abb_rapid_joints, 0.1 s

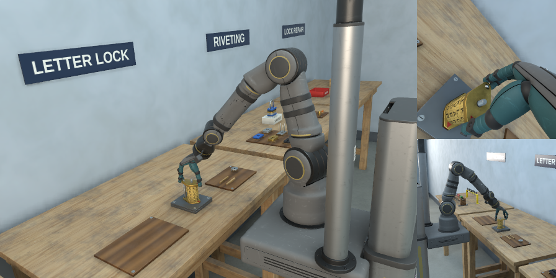R joints 21 8 21 130 -30 6 30, 467 6 88, 0 0 -100, 100 -4 0, 69, tips 12 -2 105, 20 81 107, 5 78 105. Torso joints 566. Base. Camera -214 835 595, 55 -77 -32, -83 -56 -7
MoveAbsJ [20.9,7.6,20.7,130.5,-30.3,6.1,30.0], vmax, fine, tool0;
g_MoveTo 69.0;
Set_thumb [12.3,-1.8,104.7];
Set_index [20.3,81.2,106.7];
Set_middle [5.5,78.5,105.2];
Set_torso [566.0];
Set_base [0.0,0.0,0.0];

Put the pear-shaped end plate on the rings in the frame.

MoveAbsJ [20.8,7.7,20.6,130.4,-30.4,6.1,30.1], vmax, fine, tool0;
g_MoveTo 73.6;
Set_thumb [12.2,-4.1,104.7];
Set_index [20.1,82.5,106.7];
Set_middle [5.5,82.1,105.3];
Set_base [0.0,-0.1,0.0];
